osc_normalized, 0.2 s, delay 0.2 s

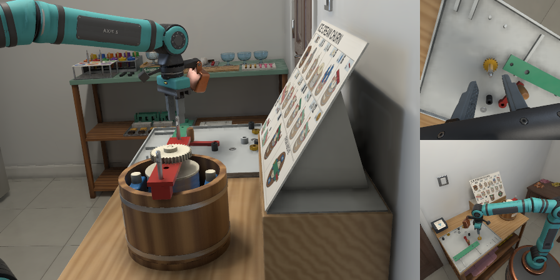R 348 515 930, 0 0 -100, -84 54 0, 41. Camera 930 -628 1284, -37 87 -32, 93 37 -7

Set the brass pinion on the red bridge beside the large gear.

[-0.006, 0.005, -0.163, -0.001, 0.000, 0.007, 0.43]
